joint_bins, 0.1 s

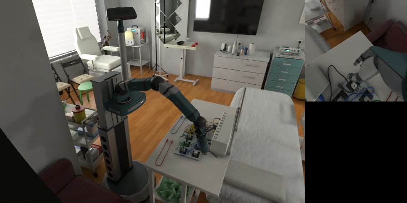R joints 0 64 63 41 73, 739 33 979, -1 57 -82, 35 -76 -54, 19, tips 16 22 124, 16 68 125, 6 43 73. Torso joints 796. Base. Camera 1026 -962 1915, -51 71 -49, 82 57 -3

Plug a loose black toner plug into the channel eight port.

126 132 124 132 138 49 127 124 128 127 133 129 128 127 129 128 128 128 128
